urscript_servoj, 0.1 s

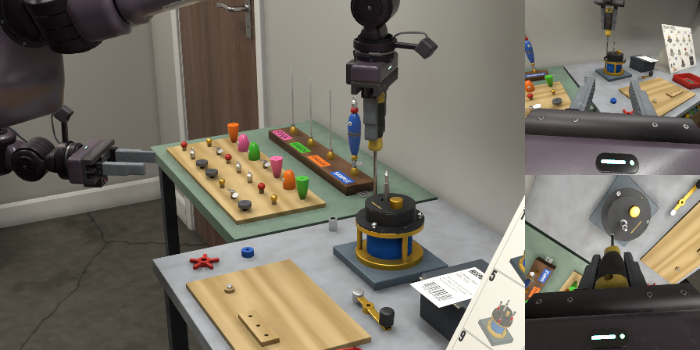R joints 115 57 -122 81 -81 14 4, 517 -413 229, 0 -1 -100, -95 -31 0, 33. L joints -28 31 -38 120 -13 11 1, 296 -76 162, 50 -87 1, -87 -50 0, 49. Torso joints 785. Base. Camera -629 -1207 693, 69 63 -36, 67 -75 -4
servoj([2.0022, 1.0022, -2.1338, 1.4221, -1.4115, 0.2461, 0.0632]) # right
rq_move(179) # right
servoj([-0.4844, 0.5371, -0.6618, 2.0995, -0.2263, 0.1933, 0.0244]) # left
rq_move(141) # left
set_torso([0.785])
set_base([0.000, 0.000, 0.0000])

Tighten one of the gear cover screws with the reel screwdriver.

servoj([1.9912, 0.9941, -2.1376, 1.4124, -1.4030, 0.2489, 0.5721]) # right
rq_move(255) # right
servoj([-0.4828, 0.5361, -0.6616, 2.1004, -0.2269, 0.1903, 0.0260]) # left
set_base([0.000, 0.000, 0.0003])
